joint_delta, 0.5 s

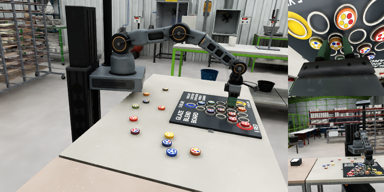R joints 11 70 52 0 58 3, 660 -114 43, 0 0 -100, -25 -97 0, 36. Torso joints 544. Base. Camera 253 -1229 464, -5 94 -35, 100 7 4

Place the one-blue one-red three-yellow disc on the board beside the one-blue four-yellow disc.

R501516492500491499515 B500500500
